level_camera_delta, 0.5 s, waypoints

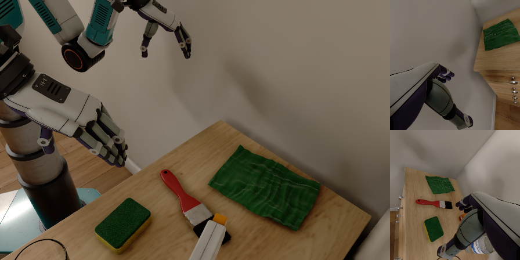R -160 340 336, 0 100 0, 100 0 -1, 93, tips 15 -10 122, 21 103 119, 4 105 123, -13 105 119, -28 101 98. L -65 390 743, 0 100 0, -100 0 1, 93, tips 15 10 122, 21 -103 119, 4 -105 123, -13 -106 119, -28 -102 98. Camera 1360, 2 66 75, 100 -3 0

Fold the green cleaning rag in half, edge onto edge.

R500500500500500500479i494500500m501439477r501441485l504457503 L500500500
